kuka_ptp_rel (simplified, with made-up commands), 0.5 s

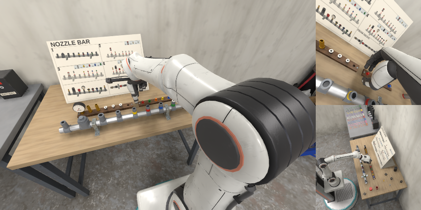R joints -12 -3 113 -27 41 15, 605 100 105, -1 -1 -100, 100 -5 -1, 34, tips 21 39 177, 33 94 178, 9 94 178, -14 57 94, -30 56 84. Torso joints 347. Base. Camera 20 134 597, 69 -20 -70, -28 -96 0

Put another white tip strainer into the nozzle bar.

PTP_REL {A1 -8.01, A2 9.95, A3 -6.23, A4 -6.82, A5 -2.28, A6 12.06}
GRIP(34.4)
